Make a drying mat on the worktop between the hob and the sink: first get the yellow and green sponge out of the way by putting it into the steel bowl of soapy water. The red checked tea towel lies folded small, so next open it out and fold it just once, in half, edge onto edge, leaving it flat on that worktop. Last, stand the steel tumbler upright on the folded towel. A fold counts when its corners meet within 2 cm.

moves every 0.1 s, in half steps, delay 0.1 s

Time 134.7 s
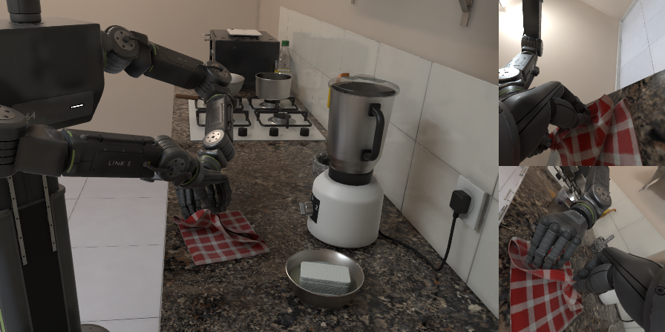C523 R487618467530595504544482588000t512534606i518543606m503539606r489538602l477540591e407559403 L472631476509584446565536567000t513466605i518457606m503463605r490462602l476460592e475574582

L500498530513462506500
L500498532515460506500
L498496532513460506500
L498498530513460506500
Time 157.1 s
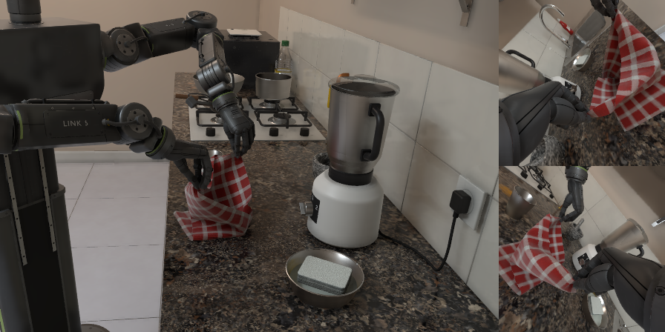C523 R479598457530595505574474562000t512535605i519543606m504540606r489538602l477540591e394550391 L498603513513599507441502581000t513465606i518455606m504459605r489461602l476460591e464540600

R473388494518542502500 L488368543493476505500
R470382498516542504500 L483368540493474505500
R467376502516542504500e490440499 L479366538493474505500
R467372506516544504500e497432506 L477366537493474505500
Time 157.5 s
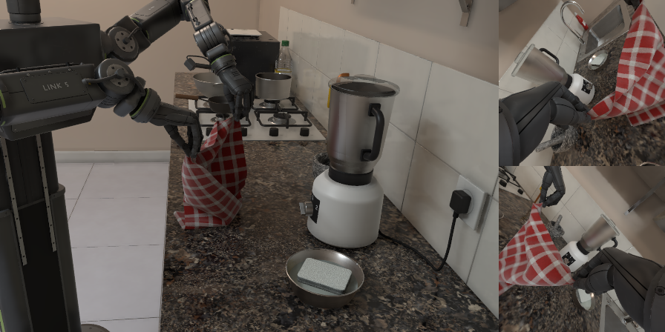C523 R475578455529595507588470536000t512536605i519543606m504540606r489538602l477540591e390545388 L496579521509600505429503570000t513465606i518455606m504459605r489461602l476460591e450520603

R467370506516544502500e497424510 L477368537493476505500
R469374506514542502500 L477372535493476505500
R469380506514540502500 L477376533493478505500
R473396505512534504500 L480392528496480503500
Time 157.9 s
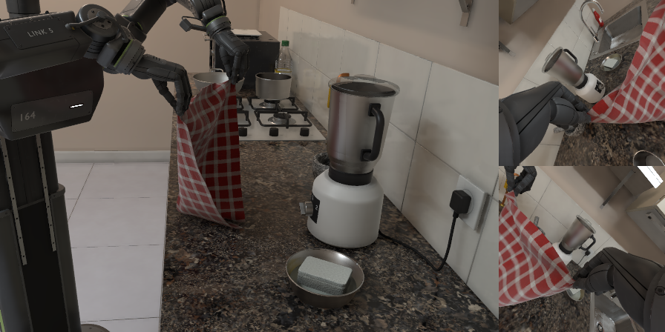C523 R470557456530595508595470511000t512536605i519543606m504540606r489538602l477540591e389533390 L493557527506600502419504559000t513465606i518455606m504459605r489461602l476460591e436512605

R477416503510526503500e496438518 L485414524496484503500
R484444502506518501500e492450513 L488442515
R490468501504510501500e493468509
Re496486503 L496486503500498500500
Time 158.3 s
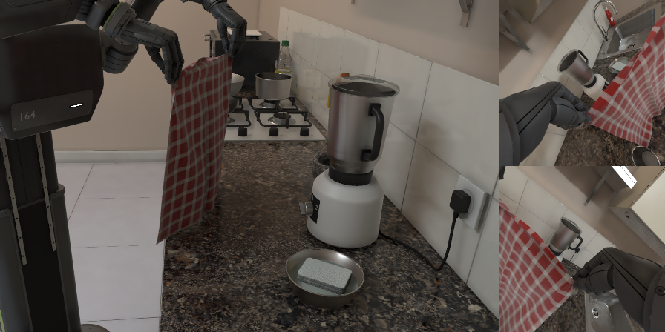C523 R467544457530595508595471495000t512536605i519543606m504540606r489538602l477540591e388523392 L490544530504600500415504552000t513465606i518455606m504459605r489461602l476460591e429510606

hold
hold
hold
L496500499
